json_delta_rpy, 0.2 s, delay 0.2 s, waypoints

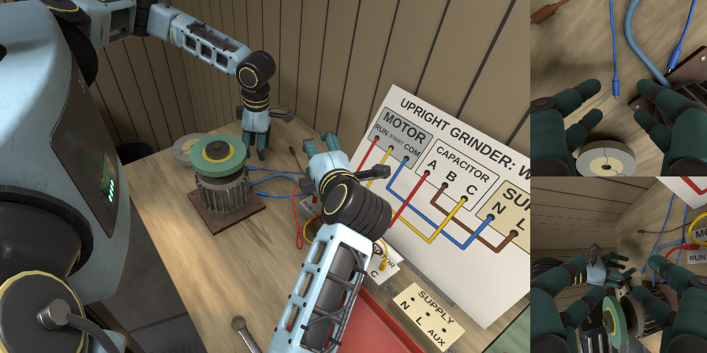R 456 66 1022, 22 88 -42, 3 -44 -90, 60, tips 19 -39 131, 19 38 132, -19 23 131, -19 -23 131. L 399 286 887, -3 1 -100, -50 -87 0, 35, tips 19 25 131, 19 -25 131, -19 -26 131, -19 25 131. Base. Camera 216 -342 1453, 22 66 -72, 95 -33 -2

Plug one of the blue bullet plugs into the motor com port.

{"right": {"position": {"x": -0.4, "y": -0.3, "z": -0.6}, "thumb": {"thumb_x": 0.0, "thumb_y": 0.2, "thumb_z": -0.1}, "index": {"index_x": 0.0, "index_y": 0.3, "index_z": 0.0}}, "left": {"position": {"x": 1.3, "y": -0.7, "z": -0.3}, "rotation": {"roll": -0.1, "pitch": -0.2, "yaw": -0.6}, "grip": 0.01, "thumb": {"thumb_x": 0.0, "thumb_y": -18.3, "thumb_z": -0.4}, "index": {"index_x": 0.0, "index_y": 16.3, "index_z": 0.0}, "middle": {"middle_x": 0.0, "middle_y": 8.3, "middle_z": 0.0}, "ring": {"ring_x": 0.0, "ring_y": -8.7, "ring_z": 0.0}}, "base": {"forward": 0.2, "left": 0.0, "turn_left": 0.0}}
